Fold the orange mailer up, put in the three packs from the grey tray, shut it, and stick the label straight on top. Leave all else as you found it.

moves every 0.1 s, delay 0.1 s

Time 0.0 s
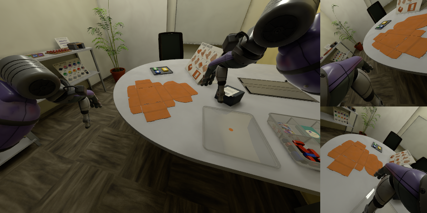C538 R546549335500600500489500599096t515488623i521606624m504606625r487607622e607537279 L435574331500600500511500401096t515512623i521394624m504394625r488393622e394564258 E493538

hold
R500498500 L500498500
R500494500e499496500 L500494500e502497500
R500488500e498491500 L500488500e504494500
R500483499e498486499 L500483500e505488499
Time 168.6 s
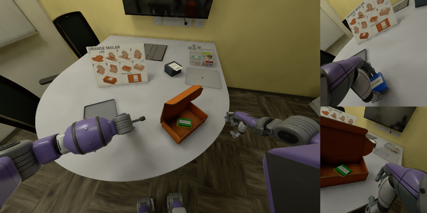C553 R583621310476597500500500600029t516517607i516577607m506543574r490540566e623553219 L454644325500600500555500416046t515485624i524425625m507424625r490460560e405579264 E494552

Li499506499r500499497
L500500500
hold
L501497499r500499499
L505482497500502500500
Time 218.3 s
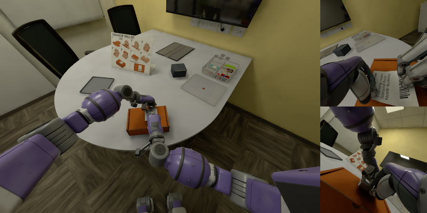C553 R490629326493579560491439579000t514542623i523553625m507553625r490543556e566606250 L487639348516597482424501435000t518460605i520450606m507456565r490458557e423578280 E494552

R500501502484500498500t501509497
R499500501489500499500
hold
hold
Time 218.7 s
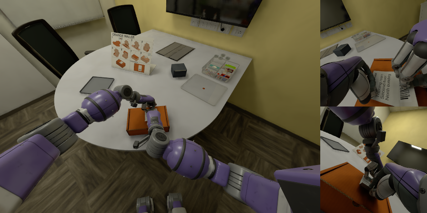C553 R490630326495591542490458590000t514541624i523553625m507553625r490543556e564605254 L487639347516597482424501435000t518460605i520450606m507455563r490457556e423578280 E494552

hold
Rt500505498i500497499m499497498
Rt500501500i500499500m500499500
Rt500499500i500501500m500501500
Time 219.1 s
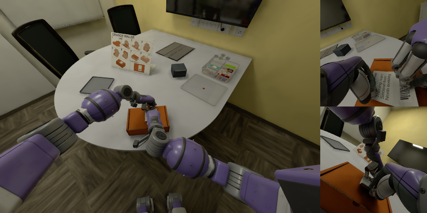C553 R490630326495591542490458590000t514541624i523553625m506553625r490543556e564605254 L487639347516597482424501435000t518460605i520450606m507455563r490457556e423578280 E494552

Rt500498500i500502500m500502500
R500500501t500498500i500503500m500503500
Rt500497500i500503500m500503500
Rt501490500i500509500m500509500r500499504
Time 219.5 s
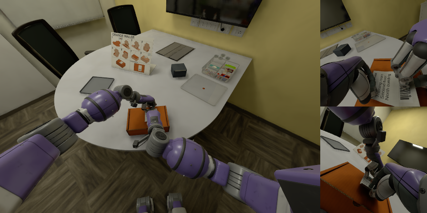C553 R489630326495591542490458590002t514539624i523556625m506556625r490543556e564605254 L487639348516597482424501435000t518460605i520450606m507455563r490457556e423578280 E494552

Rt501488500m500509500r500497506
Rt501489500i500507501r500497507
Rt501494500r500499505 Lr500500499
Rt500500501r500500504
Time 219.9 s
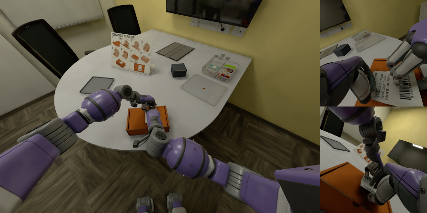C553 R489630326495591542490458590023t515526624i523565625m506565625r490540563e564605254 L487639348516597482424501435000t518460605i520450606m507455563r490457556e423578280 E494552

hold
Rt500502500
hold
hold
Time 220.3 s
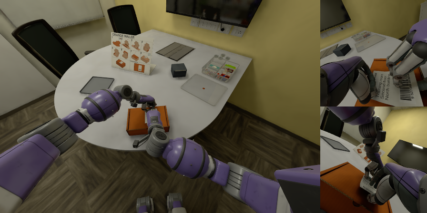C553 R489630326495591542490458590023t515527625i523565626m506565625r490540565e564605254 L487639348516597482424501435000t518460605i520450606m507455563r490457555e423578280 E494552

hold
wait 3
R500501502
hold
hold
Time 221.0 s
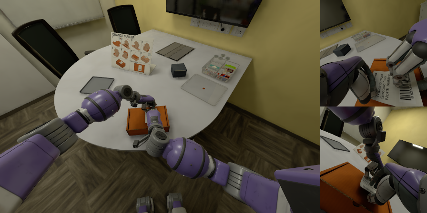C553 R490630326495591542490458590022t515528624i523565626m506565625r490540566e564605255 L487639348516597482424501435000t518460605i520450606m507455563r490457555e423578280 E494552

hold
R500500497
R501499493
R501499491
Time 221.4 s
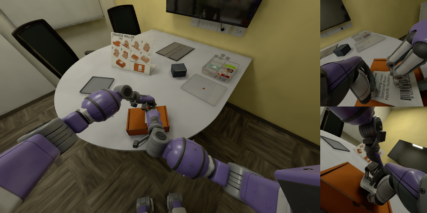C553 R490630325495591542490458590022t515528624i523565626m506565625r490540566e564606254 L487639348516597482424501435000t518460605i520450606m507455563r490457555e423578280 E494552

R501499490501500500500
R502501480508501500500
R503503469515501501500e512503472
R504506465519501502500e513502469
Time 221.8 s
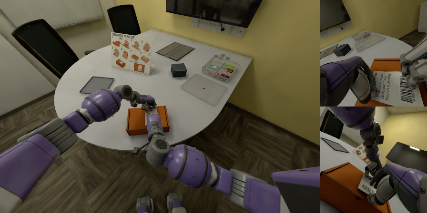C553 R490629319495588548491452587022t515528624i523565626m506565625r490540566e566606250 L487639347516597482424501435000t518460605i520450606m507455563r490457555e423578280 E494552

R504509470520501503500e510501474
R502518481521501503500e503501483
R500526492520500502500e495502494
R499531498520500502500e488503501 L499505499
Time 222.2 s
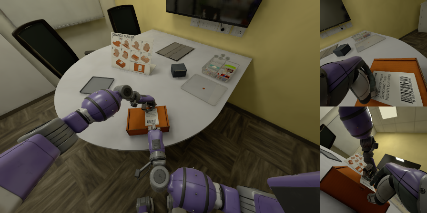C553 R491635309493567574494426567022t515528624i523565626m506565625r490540566e569607239 L487639348516597482424501435000t518460605i520450606m507455563r490457555e423578280 E494552

R500530501519500502500 L499503497
R499520506512500501500 L500503489
R499509509 L501504481
R499503507500500500500 L502504476
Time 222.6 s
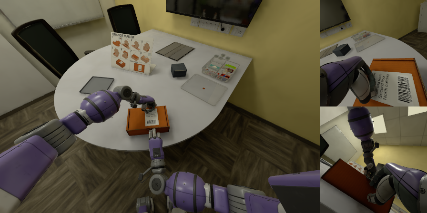C553 R491643311492553585495415553022t515528624i523565626m506565625r490540566e564608240 L487639345516597482424500435000t518460605i519449607m507455563r490457555e422578279 E494552

R500501502 L502504475
L502504474
L502504474
Ri501501499 L502504474
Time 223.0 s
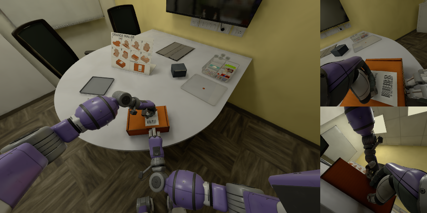C553 R491643312492553584495415553022t515528624i523564626m506565625r490540566e563608242 L488639334516597482424501435000t517460606i519450607m507455563r490457555e415580272 E494552

L502503475
Ri501501500 L502503475t500497499i500502499m500499498r500499499
L502503476t500499500i500501500m499500500r500500501e489500490
Rm500500501 L501503485m500501503r500501503
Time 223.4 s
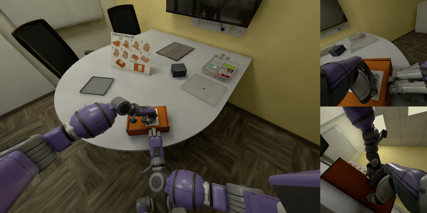C553 R491643312492553584495415553022t515528624i524565625m506565625r490540566e563608242 L489639325516597482424501435000t517460606i519449607m507454562r490456555e410581267 E494552

L500502493t501499499i501501499m500501504r500502504
Lt501496498i501504498m500501504
Ri499501501 Lt501493496i501506496m500500501r500500501
R501500499t500497500i499504501m500504500 L498499499t501491495i501508495m500500499r500500499
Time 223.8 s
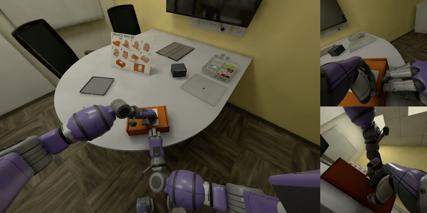C553 R491643312492553584495415553022t515528624i524565625m506565626r490540566e563608241 L489639323516597482424500435000t517460605i520449607m507456566r490458559e410580267 E494552

R509496490t500492500i499511500m500510499 L492485499t503485491i503513491
R519491481t500489500i500516499m500511499 L483471500t503484490i503515490r500500499
R532485485t500492500i500509499m500508500 L467470499t502492495i501506495m500500501r500500501
R540480497i501502500 L454480497t499508501i498488501m500502504r500501505
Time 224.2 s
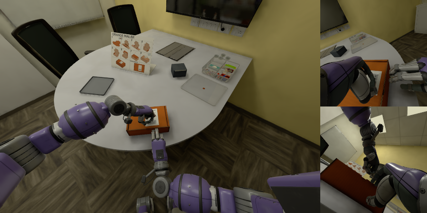C553 R496641307492553584495415553042t515519624i523578625m506575625r490540566e568607239 L484632323516597482424500435000t517459606i520449607m507456565r490458558e406578266 E494552

R545476504 L446485498t498521502i497476501m500501508r500501506
R545476505 L446486499t498523502i497479501m500500507r500501506
R547475505i500499500e545474504 L445486498i498485500
R543477505 L449487498i499494500
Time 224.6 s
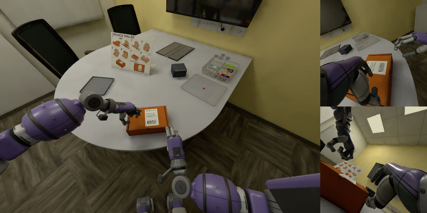C553 R517630308492554584495416553045t515517624i524577625m506577625r490540566e591598238 L460624322516597482424500435025t515481607i517426607m507457573r490460565e392568256 E494552

R527486503 L467492499t500502500r500500501
R511495502 Lt501501500
hold
hold
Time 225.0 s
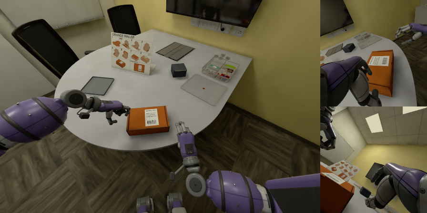C553 R524626309492553584495415553045t515517624i524577625m506577625r490540566e597593238 L451622322516597482424500435028t516483607i516423608m507456574r490460566e389565253 E494552

hold
hold
R499500499
hold
R500501499
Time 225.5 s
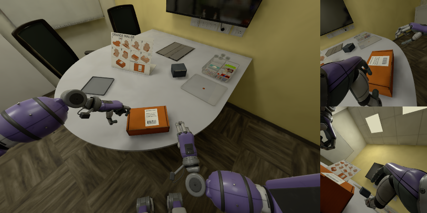C553 R524626309492553584495415553045t515517624i524577625m506577625r490540566e597593238 L451622322516597482424500435028t516483607i516423608m507456574r490460566e389565253 E494552

hold
hold
hold
hold
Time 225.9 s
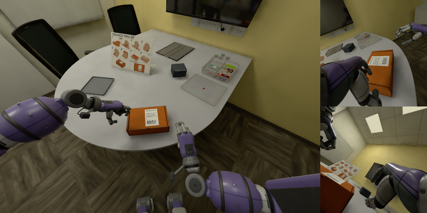C553 R524626309492553584495415553045t515517624i524577625m506577625r490540566e597593238 L452622322516597482424500435028t516483607i516423608m507456574r490460566e389565253 E494552

hold
hold
hold
hold
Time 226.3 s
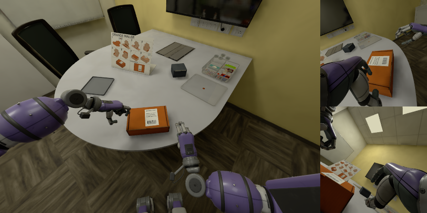C553 R524626309492553584495415553045t515517624i524577625m506577625r490540566e597593238 L452622322516597482424500435028t516483607i516423608m507456574r490460566e389565253 E494552

hold
hold
hold
hold
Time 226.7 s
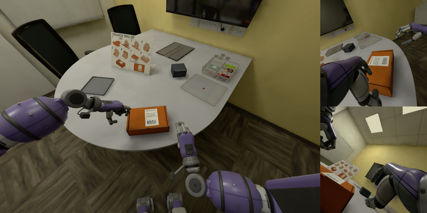C553 R524626309492553584495415553045t515517624i524577625m506577625r490540566e597593238 L452622322516597482424500435028t516483607i516423608m507456574r490460566e389565253 E494552

done
